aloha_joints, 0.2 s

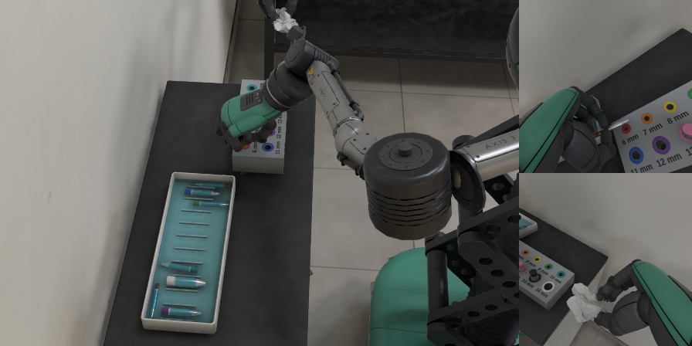R joints 99 75 -109 107 -85 34 -158, 499 -239 121, -8 36 -93, 97 23 1, 8, tips 12 29 125, 24 53 126, 7 51 128, -10 43 56, -22 42 51. L joints 88 33 -102 103 43 -72 90, 522 59 69, 0 -2 -100, -99 -14 0, 0, tips 18 -37 106, 19 -54 108, 6 -44 64, -10 -43 57, -22 -41 52. Torso joints 305. Base. Camera 385 898 960, 9 -65 -75, -99 -13 0
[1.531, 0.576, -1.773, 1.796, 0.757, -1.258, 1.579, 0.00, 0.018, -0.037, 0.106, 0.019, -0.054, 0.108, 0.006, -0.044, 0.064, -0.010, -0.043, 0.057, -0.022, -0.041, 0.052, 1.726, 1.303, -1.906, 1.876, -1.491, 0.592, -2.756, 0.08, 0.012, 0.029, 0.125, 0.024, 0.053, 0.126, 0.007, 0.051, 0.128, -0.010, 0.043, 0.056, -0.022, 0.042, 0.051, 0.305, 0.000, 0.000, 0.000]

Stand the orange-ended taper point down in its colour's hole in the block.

[1.539, 0.592, -1.780, 1.815, 0.768, -1.239, 1.538, 0.00, 0.018, -0.041, 0.104, 0.019, -0.051, 0.106, 0.006, -0.044, 0.063, -0.010, -0.043, 0.056, -0.021, -0.041, 0.052, 1.727, 1.304, -1.906, 1.876, -1.491, 0.593, -2.756, 0.00, 0.017, 0.050, 0.119, 0.022, 0.044, 0.123, 0.006, 0.040, 0.122, -0.010, 0.043, 0.055, -0.022, 0.042, 0.051, 0.305, 0.000, 0.000, 0.000]
